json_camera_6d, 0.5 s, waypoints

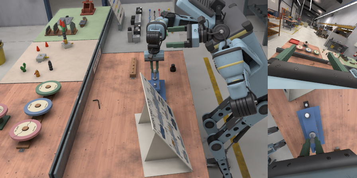R 122 -108 1724, 7 84 54, -100 4 8, 17. L 152 -221 1252, -98 3 20, 13 -67 73, 110. Base. Camera 1013, -7 -84 -54
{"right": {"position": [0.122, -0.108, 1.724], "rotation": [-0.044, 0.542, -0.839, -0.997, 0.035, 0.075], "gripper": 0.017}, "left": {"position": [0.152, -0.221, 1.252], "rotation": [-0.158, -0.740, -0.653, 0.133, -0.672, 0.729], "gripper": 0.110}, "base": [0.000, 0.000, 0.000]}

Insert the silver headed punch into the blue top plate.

{"right": {"position": [0.124, -0.080, 1.743], "rotation": [-0.044, 0.543, -0.839, -0.997, 0.034, 0.074], "gripper": 0.008}, "left": {"position": [0.152, -0.221, 1.252], "rotation": [-0.158, -0.740, -0.653, 0.133, -0.672, 0.729], "gripper": 0.110}, "base": [0.000, 0.000, 0.000]}
